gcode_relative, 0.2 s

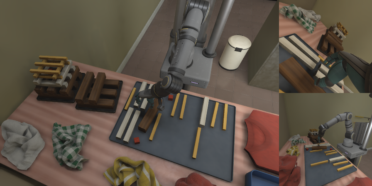R 473 -94 96, 0 -1 -100, -12 -99 1, 52, tips 13 7 105, 18 72 105, 3 72 105. Base. Camera 904 56 790, -56 -23 -80, -34 94 -3

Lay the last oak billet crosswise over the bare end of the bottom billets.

G91 G1 X1.7 Y14.5 Z-8.6 A0.3 B0.2 C-0.9 S52.4
